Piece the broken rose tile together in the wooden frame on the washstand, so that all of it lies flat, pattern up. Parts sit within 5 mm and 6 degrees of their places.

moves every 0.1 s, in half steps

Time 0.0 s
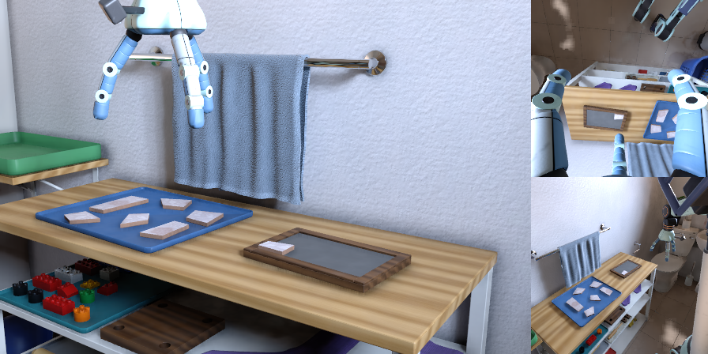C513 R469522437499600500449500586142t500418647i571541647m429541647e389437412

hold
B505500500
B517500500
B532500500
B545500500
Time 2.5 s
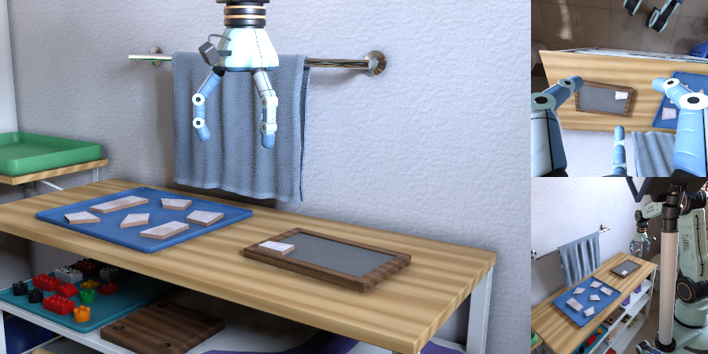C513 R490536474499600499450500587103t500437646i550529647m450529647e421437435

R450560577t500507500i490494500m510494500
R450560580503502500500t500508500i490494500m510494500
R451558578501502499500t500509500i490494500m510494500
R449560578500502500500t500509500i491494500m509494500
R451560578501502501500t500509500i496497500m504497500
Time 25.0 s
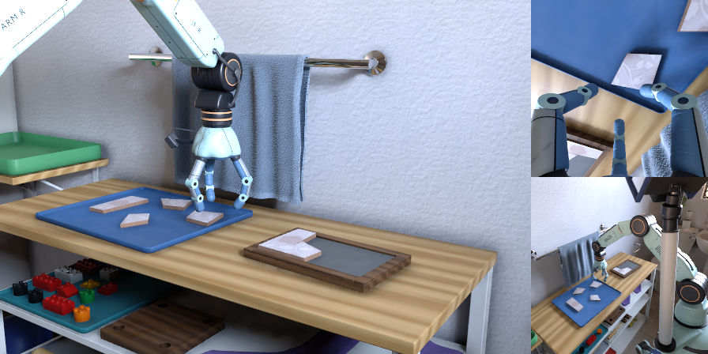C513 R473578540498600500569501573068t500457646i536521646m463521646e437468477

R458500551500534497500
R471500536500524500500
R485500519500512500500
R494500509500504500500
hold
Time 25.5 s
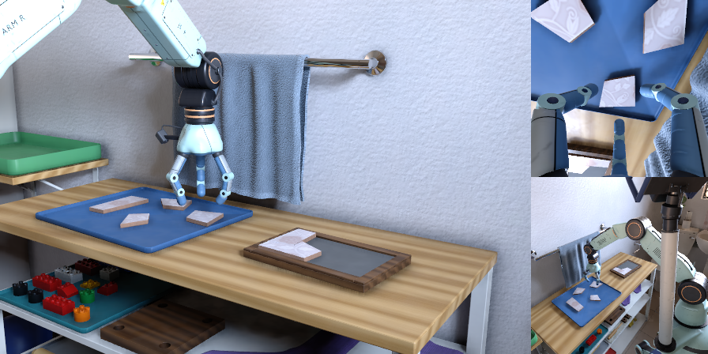C513 R466578549499600500581501558068t500457646i536521646m463521646e434471482

hold
hold
R501510499i501501500
R501520499501502499500
R503534500
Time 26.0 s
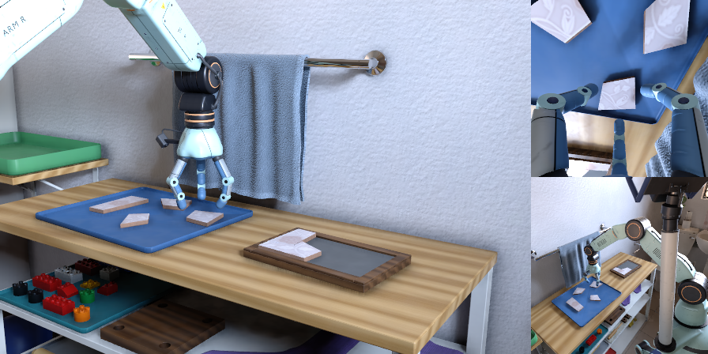C513 R467580549500600500582500558069t500457646i536521646m463521646e434472482

R503540500
R503538500
R501526499
R500514500
hold
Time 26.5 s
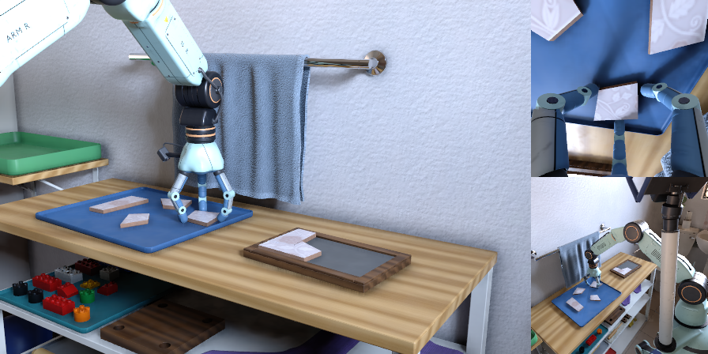C513 R467588549500600500582500558069t500457646i537522646m463521646e436475484

Rm500501501
hold
R500506500500500500500t500504501i496497501m504498501
Rt500505500
hold
Rt500506500i496497500m505497500
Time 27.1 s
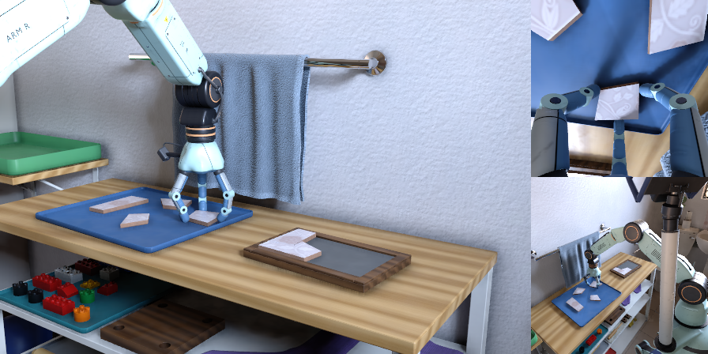C513 R467587549500600500582500558065t500461647i536520647m463520647e435475484

R499508499t500501500i495497500
Rm501500500
Rt500503499i497498499m504498499
Rt500507499i492496498m509496498
R499506499
R499498499
R501486499t500506499m507495499
R507468496500502500500
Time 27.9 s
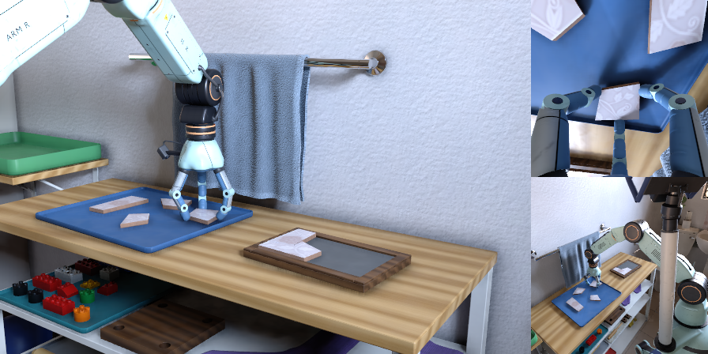C513 R467586548500600500582500558062t500463647i534520647m465520646e435475484

R518456487500506500500
R538460473500508500500
R559472457500510500500
R577486444500512500500
R588494435499514499500
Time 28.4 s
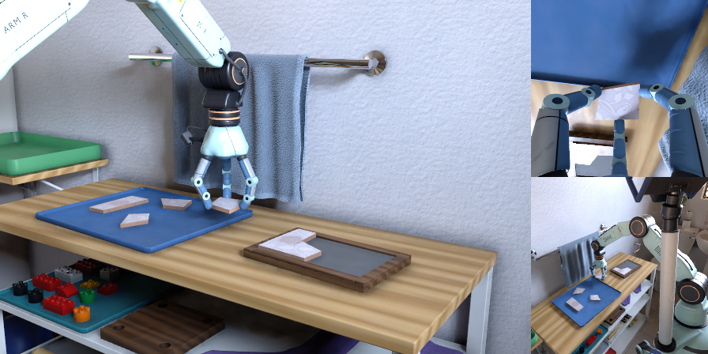C513 R482578538500600500587500550062t500463647i534520647m465520647e439470477

R593498431499516499500
R594500430500516500500
R597500430500516500500
R597500430500516500500i494495498
R595500431499514499500
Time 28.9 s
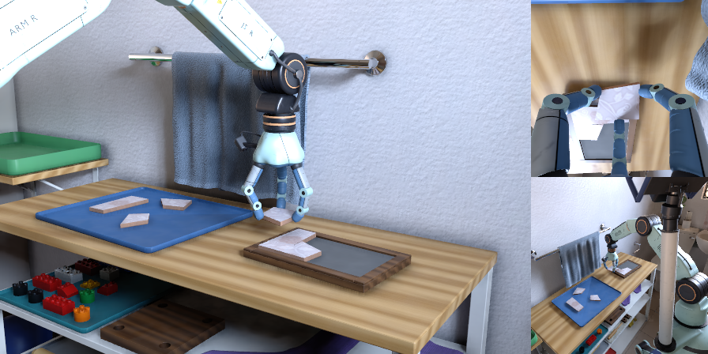C513 R508578519499600500593500536062t500463647i534520646m465520647e450472468

R594500430499514499500
R583500438499514499500
R571500447500512500500
R555500461500508500500
R538500473499506499500
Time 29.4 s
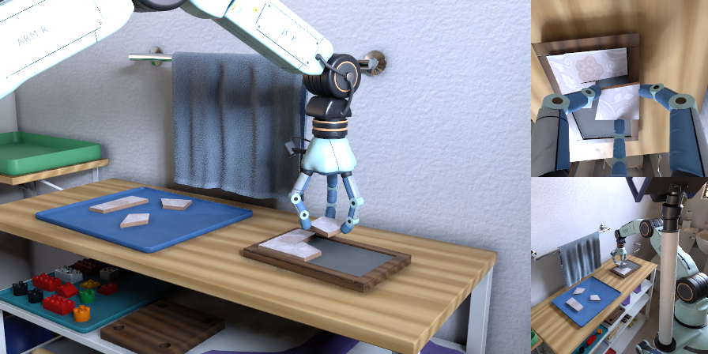C513 R527578505499600500596501526062t500463647i534519646m465520647e460479462

R520500486
R508500494
hold
hold
hold
R500504506
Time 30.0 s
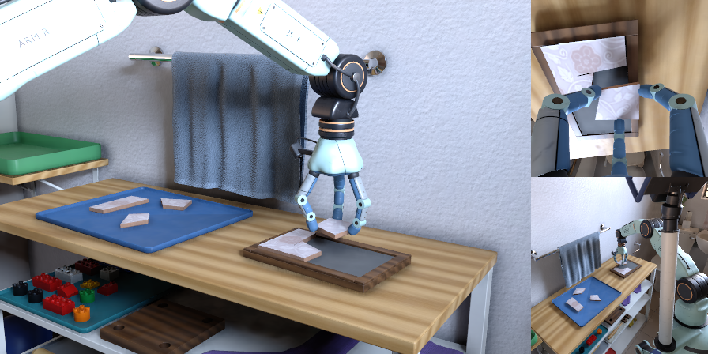C513 R529578503500600500597500526062t500463647i534519646m465520647e462480461

R500512511
R500522514
R500526511501498499500
R501524507
R500518503
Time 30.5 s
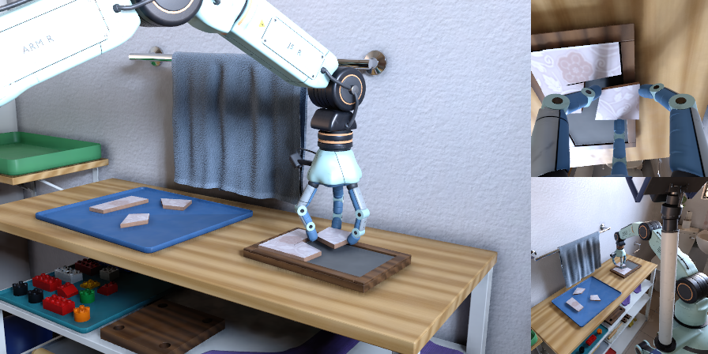C513 R529584506500600500596500526062t500463647i534519646m465520647e463484463

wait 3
R500502500t500504499i496496500m505496499
Rt500502500i499499500m502499500
R500500500t500499500i501501500m499501500
Rt500498500i502501500m498501500
hold
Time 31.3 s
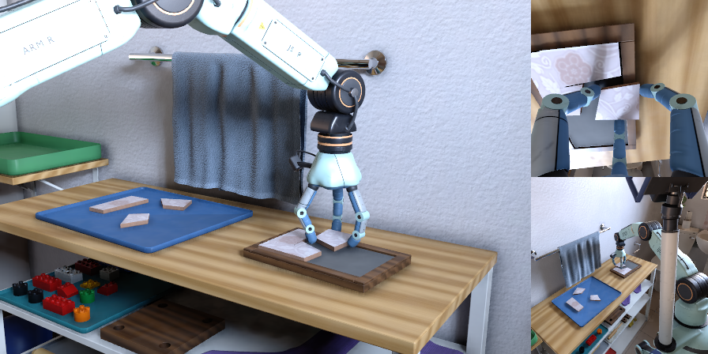C513 R529584506501600500596499526065t500461647i535520646m464521647e463484463

hold
R500500500499500501500i499500500m501500500
R503498500497500509500t500498500i499500500
R504496501497500514500
R504496501497500514500t500499500
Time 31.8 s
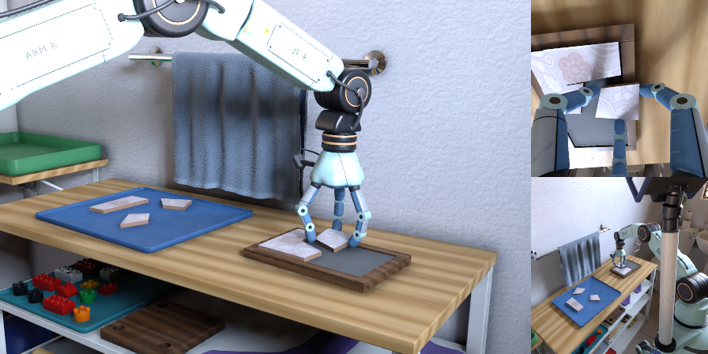C513 R529584506496600499596504526066t500459647i535520646m464521647e465488464

R500496500496500513500
R493498496
R486500492
R479500490
R479500490
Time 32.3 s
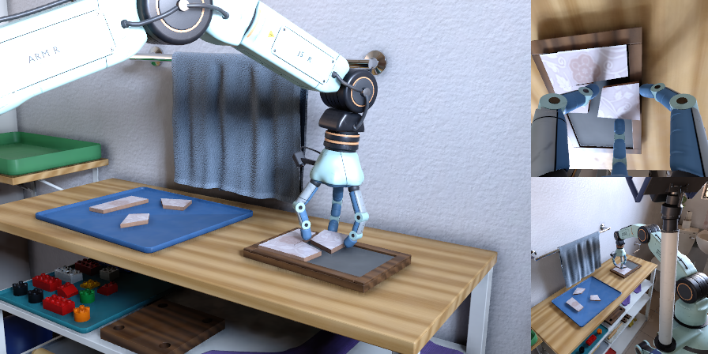C513 R527583505490599497596511526067t500459647i535520646m464521647e465489464

R477500492
R477500492
R483500495
hold
Ri501500500
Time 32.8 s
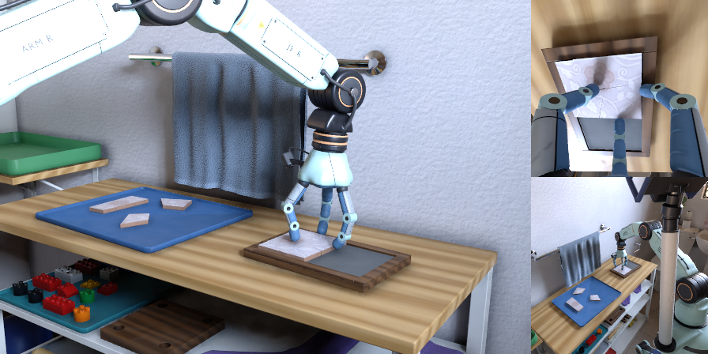C513 R522583503490599497596511526067t500459647i535521646m464521647e463483463

hold
hold
R496490501t500503499i497498499m504498499
R493480504t500507499i492495499m508495499
R479478516500502500500
R459482530500504500500t500499501i501501501m498501501
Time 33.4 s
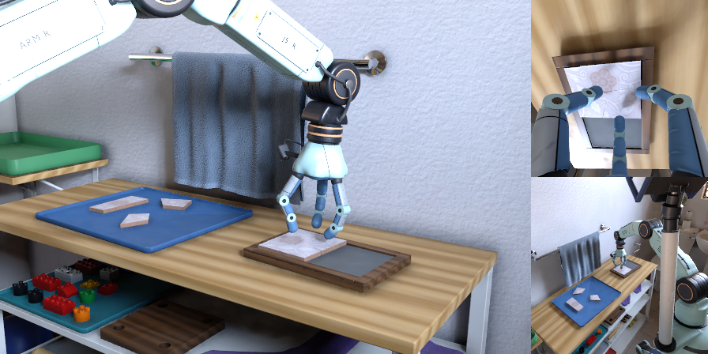C513 R519580506489599497596511525053t500465646i529517646m470517646e461481463

R441488546500508497500t500496501
R427492557500510497500i505503501
R416496563500510497500t500498500m498501500
R407500569500510497500
R405500572501510499500
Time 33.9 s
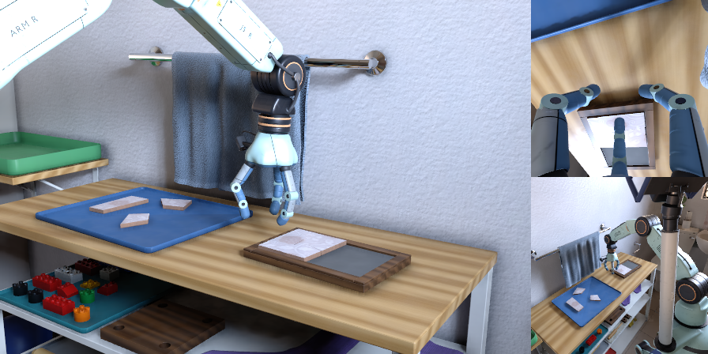C513 R497579522492600498598508516064t500460647i534520647m466520647e450473469

R405500572501512499500
R406498570500512497500
R406498570500510497500
R405500572501510499500
R405500572501512499500
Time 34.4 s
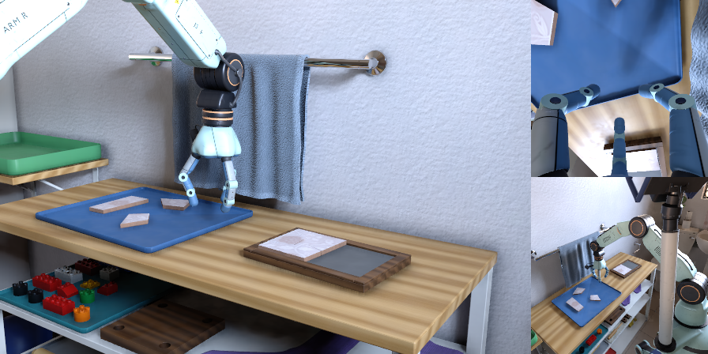C513 R474578539495600498600505507064t500460647i534520647m466520647e438470478

R403500570501512499500
R403500570501512499500
R405500572501510499500
R406498573501510499500
R406500570501512499500
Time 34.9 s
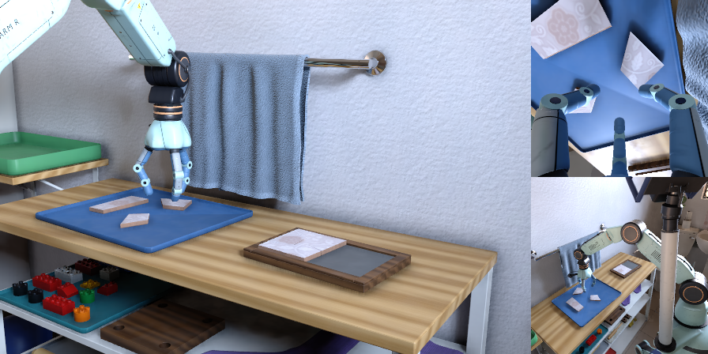C513 R446578561497600499600503495064t500460647i534520647m465520647e426473488

R407500569501512499500
R412500565501510499500
R419500560501508499500
R438500546501508499500
R458500532
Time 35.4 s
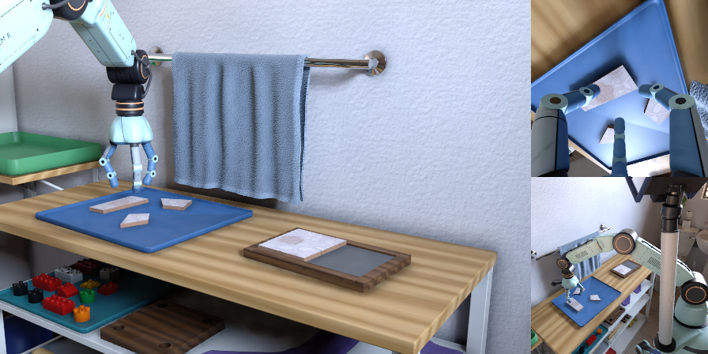C513 R425578576499600499599501487064t500460647i534520647m465520647e415480497

R478500517500502500500
R490500510
R497500503
hold
hold
R501510499
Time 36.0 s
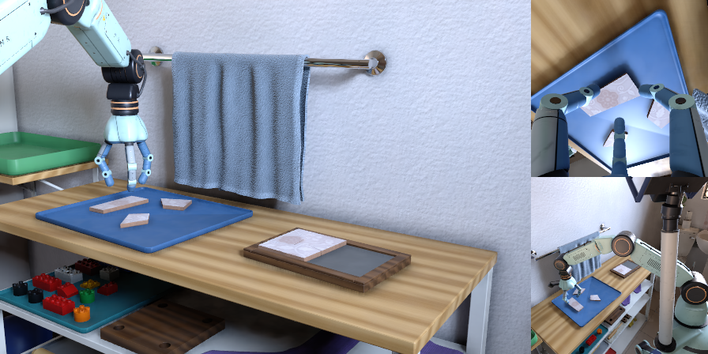C513 R423578578499600499599501486064t500460647i534520647m465520647e413482499

R501522501500502500500
R501536501
R501542501501502499500
R503536500
R501526499
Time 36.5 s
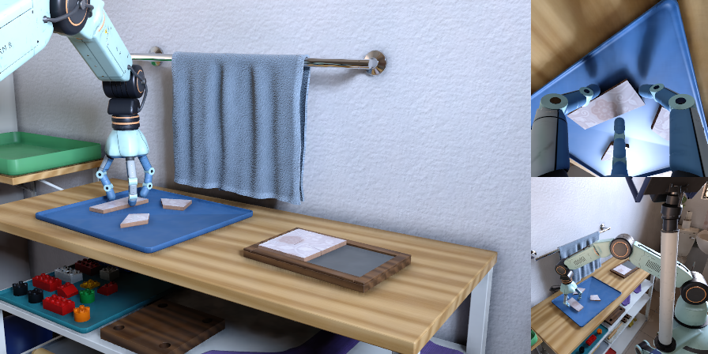C513 R424587578500600500599500485064t500460647i534520647m465520647e414486500

R500514500
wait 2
Rt500505500i496497500m504498500
hold
Rt500506500
Rt500506500i496497500
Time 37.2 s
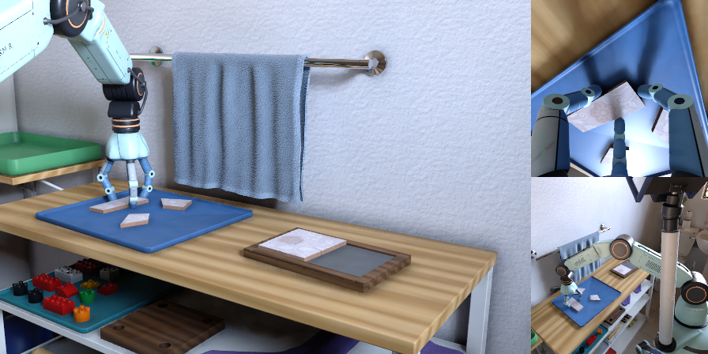C513 R424587578500600500599500485061t500462647i532519647m466520646e414486501

Ri496497500
Rt500502499i499499500m501499500
Rt500507498i493496498m506496499
Rt500511497i488493496m512493497
Rt500512497i485492495m515492496
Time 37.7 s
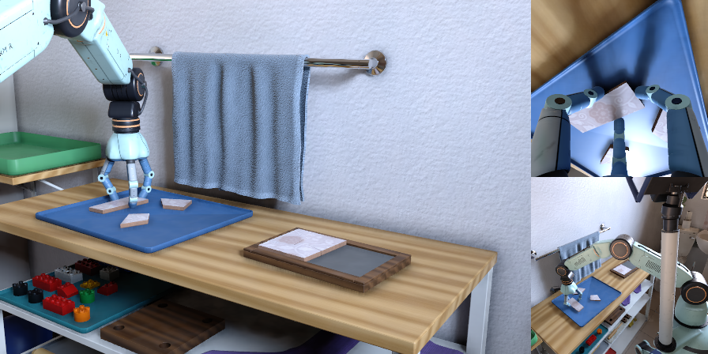C513 R424588578500600500599500485053t500467646i528516646m467519646e414486501

Ri488493496m515492496
R499502501t500510497m516491496
R500492503m514491497
R504476499m514490496
R511460491
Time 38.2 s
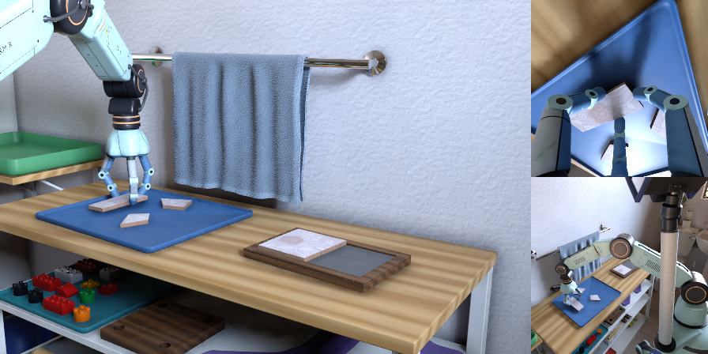C513 R424584578500600500599500485050t500468646i526515645m468518646e414485500

R529456478
R550466463500502500500
R570478448t500509497i491495497m512491496
R584490437499502501500
R593496431
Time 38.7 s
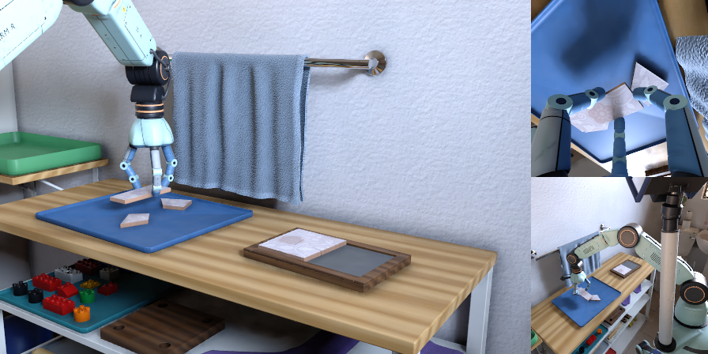C513 R441578565499600500599501483050t500468646i526515645m468518646e421475492

R595500428500504500500
R595500428m512490496
R597500427499502499500
R598500428499502499500
R597500430499504499500
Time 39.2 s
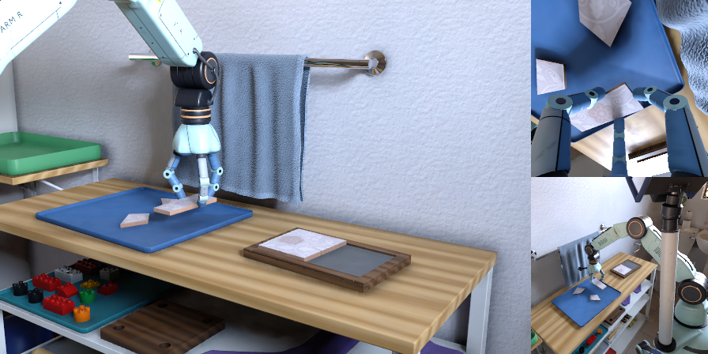C513 R467578545499600501598501481050t500468646i526515645m468518646e433469481

R595498428
R597498427499502499500
R597500427499504501500
R595500428
R598500428499502499500
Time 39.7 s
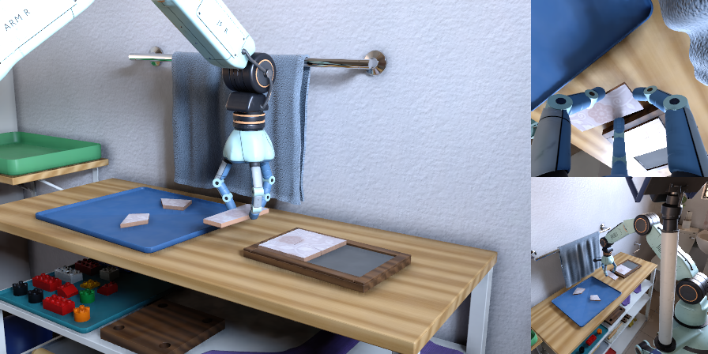C513 R491578528499600500598501478050t500468646i526515645m468518646e444469471

R595500428499502499500
R595500428499504499500
R595500428t500510497m513489496
R595500428499502499500
R595500428499504499500
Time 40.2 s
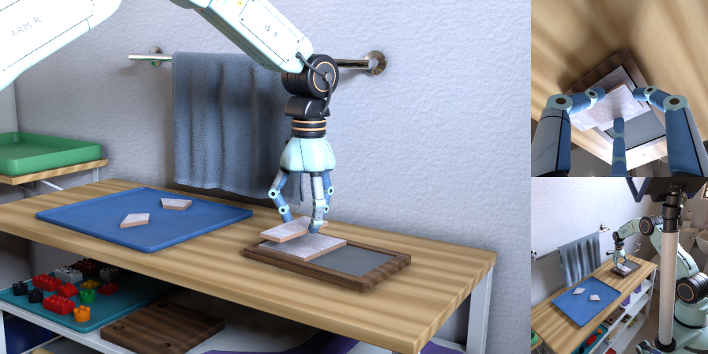C513 R520578506499600500597501476050t500468646i526515645m468517646e456474463

R591500432
R581500440i493495498m513490495
R566500450500502500500
R548500465t500509497i494496498m512491495
R529500478
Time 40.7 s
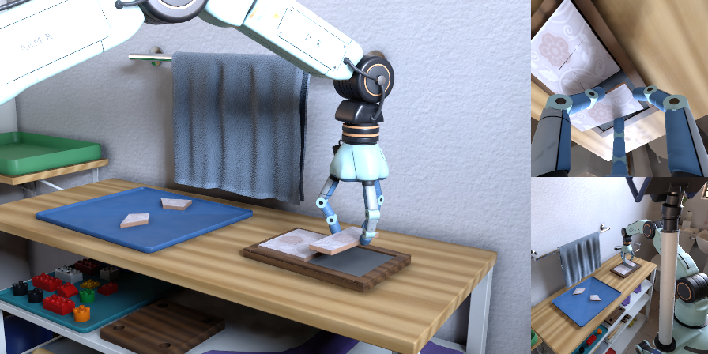C513 R538578493499600500596501474050t500468646i526515646m468517646e466483457

R515500490
R506500497t500511497i493496498m513490496
R501500499
Ri492495498m513489496
Rm514489495
Ri493496498m512490496
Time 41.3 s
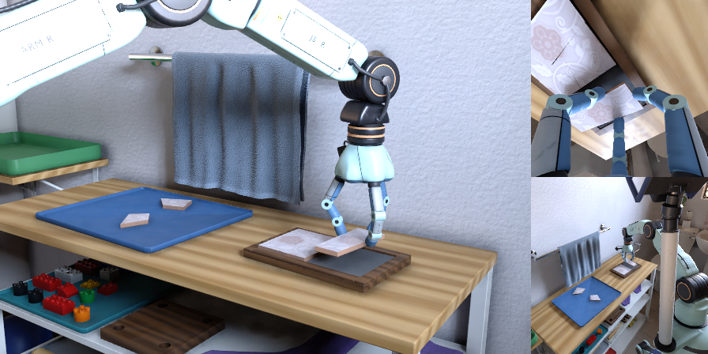C513 R539579492499600500597501474050t500468646i526514646m468517646e467484456

R500502503t499509497i494496498
R503508506i495497498m511491496
R504516507499502499500i496497499
R504524507t499508498m510491497
R504524504t499510497m512490496
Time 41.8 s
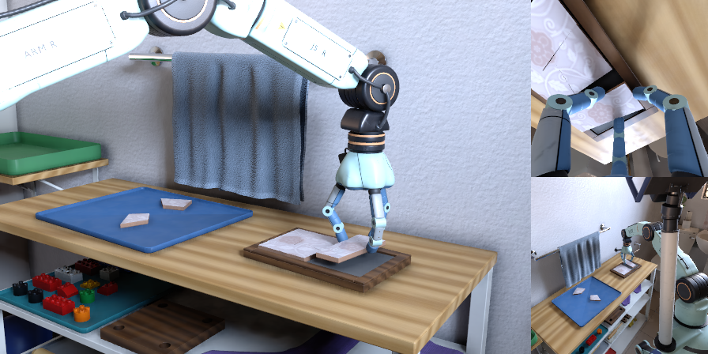C513 R540583493500600499596500473050t500468646i527514646m468517646e468487457

R501520501
R500510500t499509497m511491496
hold
hold
R500502500t500504499i498499500m505495499
Rt500500501i500499500m500499500
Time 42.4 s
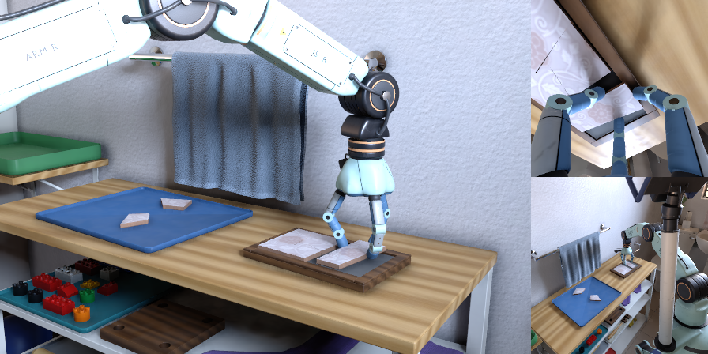C513 R540584493500600500596500473050t500467646i527514646m468518646e468488457

Rt500498500i502501500m498501500
Rt500497500i503502500m498501500
Rt500498499
hold
R501500501501500504500
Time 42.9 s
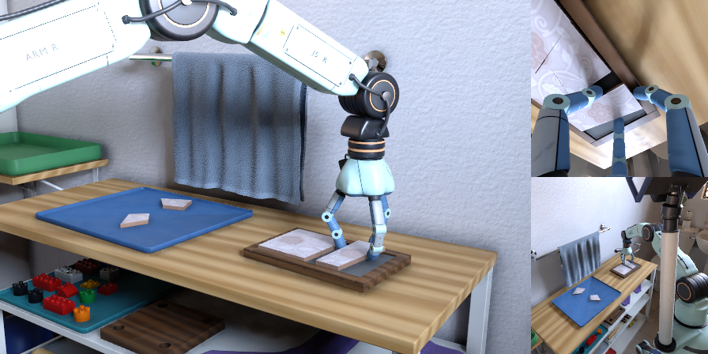C513 R540585493500600499596500473055t500464646i528515646m466519646e468488457

R503496500504500513500i503501501m502499500
R504496499504500516500
R504496499504500516500t500499500i503502500
R499498499503500511500i502502500
R489500500m501500500
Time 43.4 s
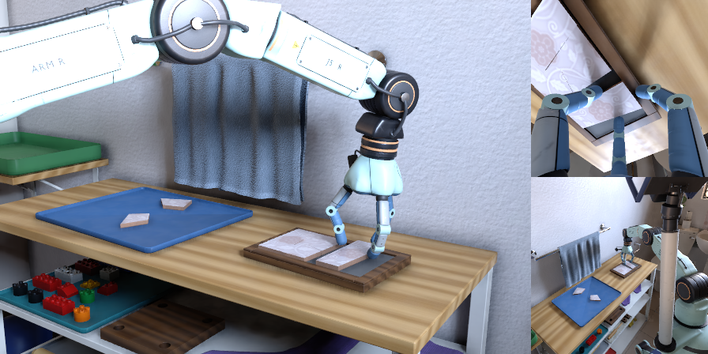C513 R540584493488599503596512473057t500463646i532517646m467518647e472496456

R480500503
R475500503
R476500502
R476500502
R482500502
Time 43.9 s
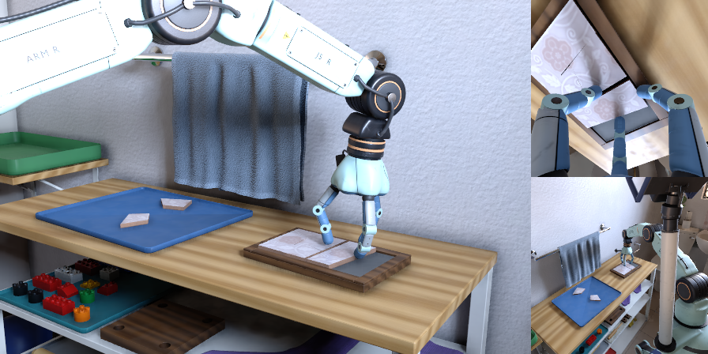C513 R534584494488599503596512473058t500463646i532518646m468519647e469489456

R490500502
R496500501i499499500
hold
Rm500498500
Ri498498500m500497500
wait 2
R497492500t500495500i502501500m495500500
